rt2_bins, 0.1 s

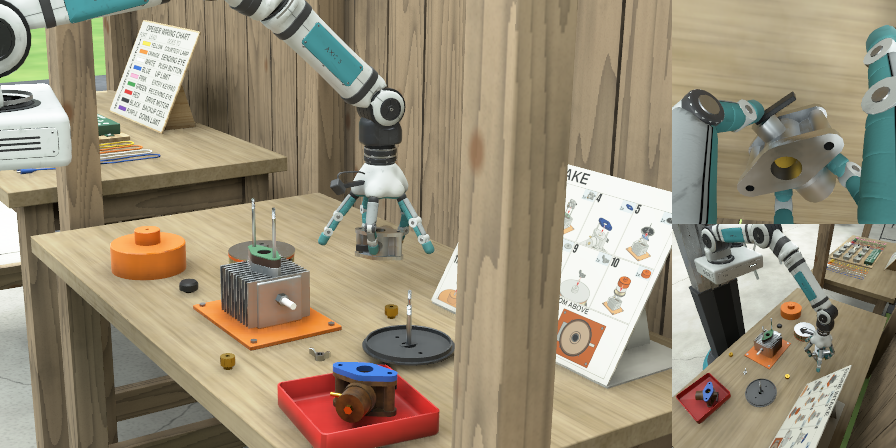R 724 72 822, 0 0 -100, 58 82 0, 71, tips 0 -41 146, 98 -32 141, 27 36 146, -26 35 147, -100 -33 140. Base. Camera 31 -1671 1395, 32 91 -28, 94 -33 0

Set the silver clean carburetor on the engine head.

0 124 126 135 128 128 105 164 128 128 128 127 128 129 128 128 128 128 128 128 127 128 127 128 128 128
